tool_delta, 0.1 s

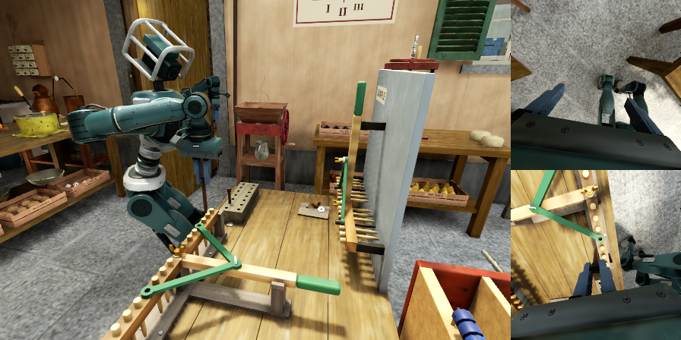R -150 302 693, 0 100 1, -97 0 26, 14. L -234 293 1541, 0 100 0, 28 0 -96, 110. Base. Camera 571, 0 37 93, 100 1 0

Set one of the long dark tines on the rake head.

R555503500500501500486 L500500500 B500500500
